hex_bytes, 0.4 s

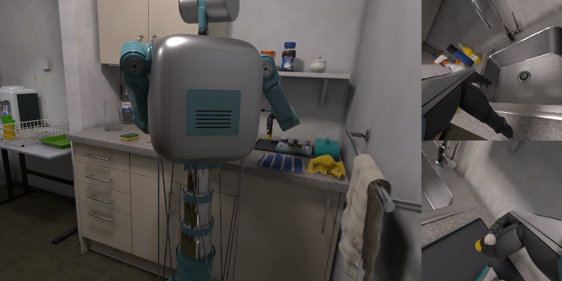R 381 319 1563, 0 100 0, 8 0 100, 21, tips 15 29 124, 21 66 125, 4 65 125. L -98 270 1378, 0 100 0, 26 0 -96, 96, tips 15 12 123, 21 -106 124, 4 -106 125. Base. Camera 706, 1 25 97, 100 -5 0

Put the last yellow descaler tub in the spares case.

6A75207FE7FD7EE499EE2800800800800800800800800800800800800800800800000800800800800800800800800800800800800
